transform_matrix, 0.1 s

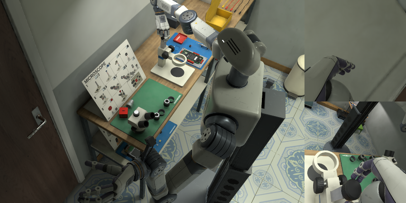R 464 -608 1068, 1 0 -100, -58 82 0, 47, tips 15 16 124, 23 77 126, 6 78 126, -10 41 66, -22 38 59. L 418 524 1479, 95 27 17, 32 -88 -34, 96, tips 15 12 123, 21 -106 124, 4 -106 125, -13 -107 122, -28 -104 102. Base. Camera 187 784 2241, 14 -59 -79, -96 -27 4
right matrix: -0.817 -0.576 0.009 0.464 -0.576 0.817 0.005 -0.608 -0.010 -0.001 -1.000 1.068; gripper: 0.047; thumb: 0.015 0.016 0.124; index: 0.023 0.077 0.126; middle: 0.006 0.078 0.126; ring: -0.010 0.041 0.066; little: -0.022 0.038 0.059
left matrix: -0.058 0.315 0.947 0.418 -0.381 -0.884 0.271 0.524 0.923 -0.345 0.171 1.479; gripper: 0.096; thumb: 0.015 0.012 0.123; index: 0.021 -0.106 0.124; middle: 0.004 -0.106 0.125; ring: -0.013 -0.107 0.122; little: -0.028 -0.104 0.102
base: 0.000 0.000 0.000

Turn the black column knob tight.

right matrix: -0.809 -0.587 0.000 0.461 -0.587 0.809 -0.006 -0.610 0.003 -0.005 -1.000 1.068; little: -0.021 0.038 0.059
left matrix: -0.061 0.315 0.947 0.416 -0.382 -0.884 0.270 0.523 0.922 -0.345 0.174 1.480
